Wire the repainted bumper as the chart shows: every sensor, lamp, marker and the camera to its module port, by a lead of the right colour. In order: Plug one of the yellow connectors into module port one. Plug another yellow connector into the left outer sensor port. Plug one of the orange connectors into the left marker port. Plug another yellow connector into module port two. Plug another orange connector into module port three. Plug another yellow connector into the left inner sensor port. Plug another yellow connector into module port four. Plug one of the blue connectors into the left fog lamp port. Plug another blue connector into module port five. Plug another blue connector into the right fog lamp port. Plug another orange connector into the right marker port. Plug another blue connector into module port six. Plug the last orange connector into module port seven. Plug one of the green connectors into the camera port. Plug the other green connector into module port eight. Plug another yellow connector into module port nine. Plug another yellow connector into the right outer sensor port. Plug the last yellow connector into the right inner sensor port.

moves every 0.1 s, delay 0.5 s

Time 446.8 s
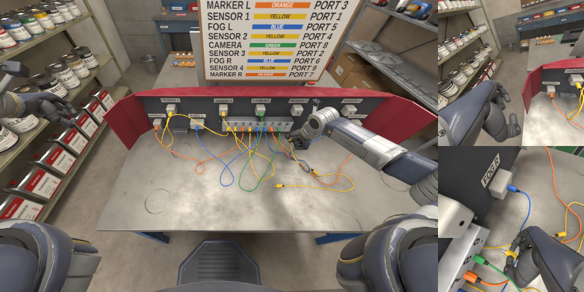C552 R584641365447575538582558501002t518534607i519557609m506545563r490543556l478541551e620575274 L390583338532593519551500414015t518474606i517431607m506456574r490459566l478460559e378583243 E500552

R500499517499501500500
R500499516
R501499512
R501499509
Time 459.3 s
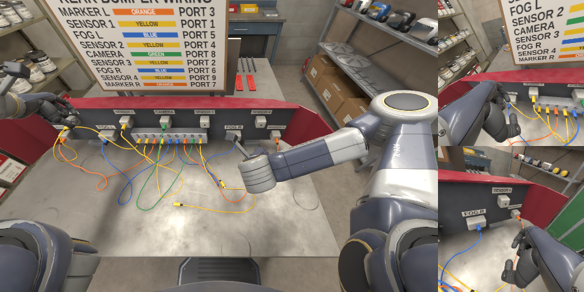C552 R528621322475593528575500566015t517526606i517568608m506543574r490540566l479539560e592554305 L390583338532593519551500414015t518474606i517431607m506456574r490459566l478460559e378583242 E500552

hold
R495501496500498500500
R488503493500495500500
R478506488500491500500e475498511
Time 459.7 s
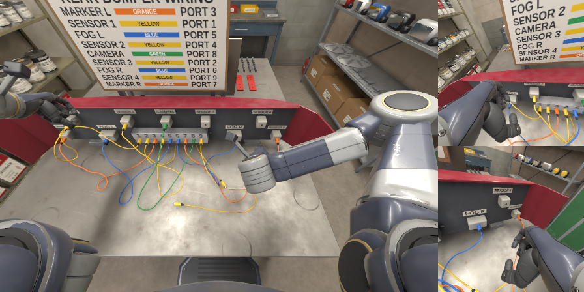C552 R528621322475593528575500566015t517526606i517568608m506543574r490540566l479539560e592554305 L390583338533593519551500414015t518474606i517431607m506456574r490459566l478460559e379583243 E500552

R468509483500488500500e464493516
R459510479500486500500
R455511477500484500500
R454513476500483500500
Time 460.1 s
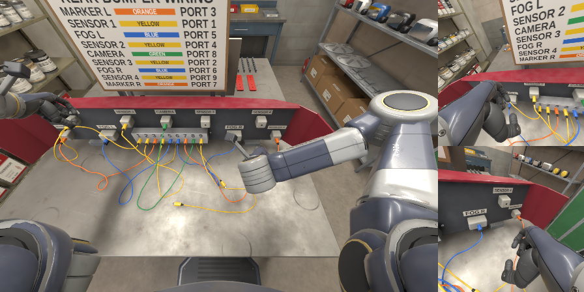C552 R527621321475593528574500567015t517526606i517568608m506543574r490540566l479539560e591554306 L390583338533593519551500414015t518474606i517431607m506456574r490459566l478460559e379583243 E500552

R455514476500483501500
R455514476500483501500
R455515476500483500500
R455516477500483500500e461513498
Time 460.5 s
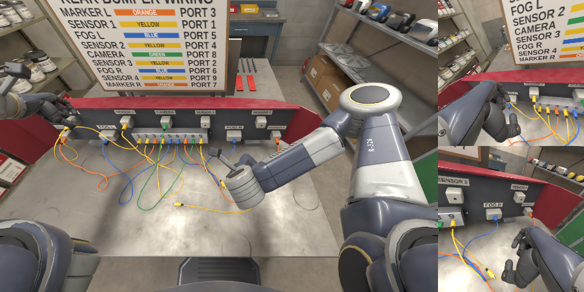C552 R514625315471593523562500578015t517526606i517568608m506543574r490540566l479539560e576554312 L390584338532593519551500414015t518474606i517431607m506456574r490459566l478460559e379583243 E500552

R457516478500483500500e466513496
R464518481500486501500
R473519485500489501500
R484520491500493501500
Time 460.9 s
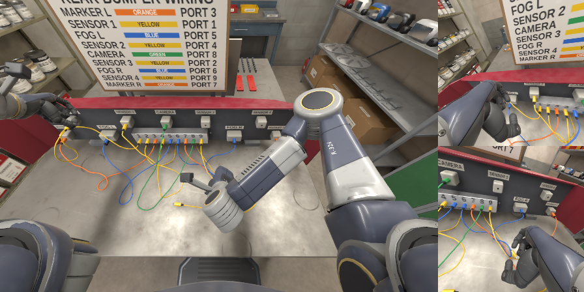C552 R493631304466593515540500592015t517526606i517568608m506543574r490540566l479539560e556559315 L390584338533593519551500414015t518474606i517431607m506456574r490459566l478460559e379583243 E500552

R493519495
R499515498500499500500
R501509499
hold
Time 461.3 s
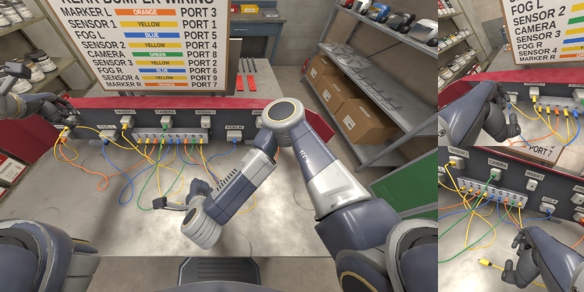C552 R474639295463593507517500599015t517526606i517568608m506543574r490540566l479539560e540565314 L390584338533593519551500414015t518474606i517431607m506456574r490459566l478460559e379583243 E500552

R501501499
hold
hold
R497504501
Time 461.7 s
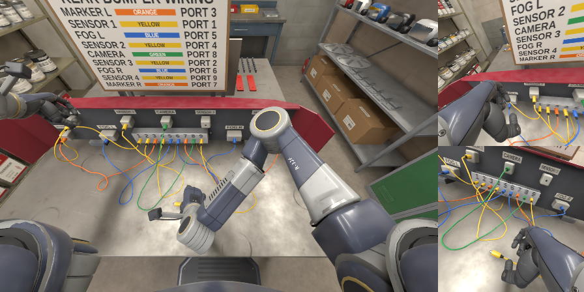C552 R469647292463593504511500599015t517526606i517568608m506543574r490540566l479539560e536570312 L390584338533593519551500414015t518474606i517431607m506456574r490459566l478460559e379583243 E500552

R492509503500501500500
R488515504
R486519505500501501500
R489520503
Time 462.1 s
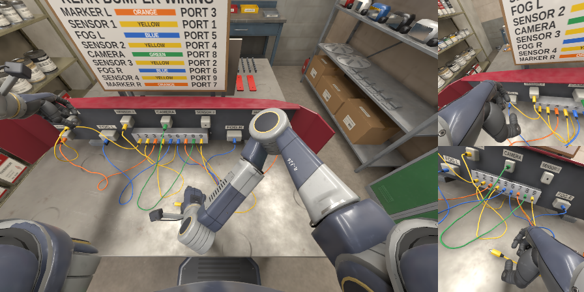C552 R470648292463593504510500599015t517526606i517568608m506543574r490540566l479539560e536570312 L390584338533593519551500414015t518474606i517431607m506456574r490459566l478460559e379583243 E500552

R494518502
R498513500
R500508500
R501504499
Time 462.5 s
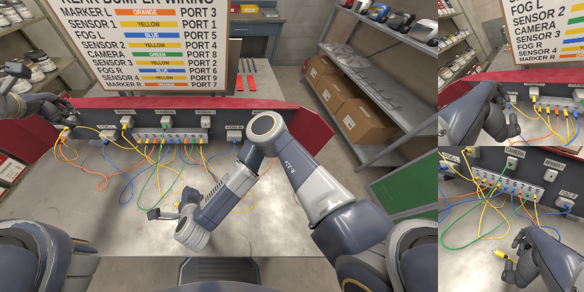C552 R466652294463593504511500599015t517526606i517568608m506543574r490540566l479539560e533572311 L390584338533593519551500414015t518474606i517431607m506456574r490459566l478460559e379583243 E500552

hold
hold
Rt500504501i500496501
hold
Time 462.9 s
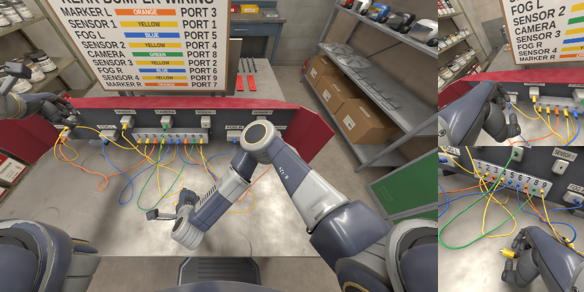C552 R463660295462593504512500599015t517526606i517568608m506543574r490540566l479539560e531577309 L390584338533593519551500414015t518474606i517431607m506456574r490459566l478460559e379583243 E500552

Ri500495501
Rt499503500i500495500
Ri500495500
Rt500502500i501495500
Rt500503500i501495500
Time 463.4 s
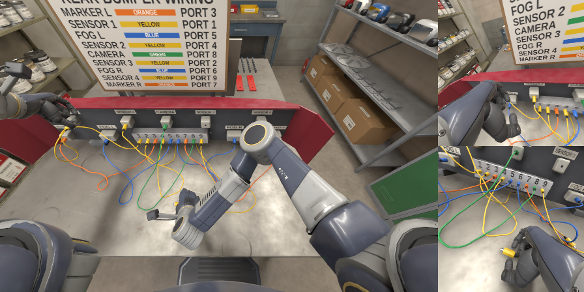C552 R462661295462592504512500599014t518527606i518567607m506543574r490540566l479539560e530577309 L390584338533593519551500414015t518474606i517431607m506456574r490459566l478460559e379583243 E500552

Ri500498500
Rt500506498i501495497m500500499r500500499l500500499
Rt501513493i502488492m500500497r500500497l500500497
Rt502519489i504483488
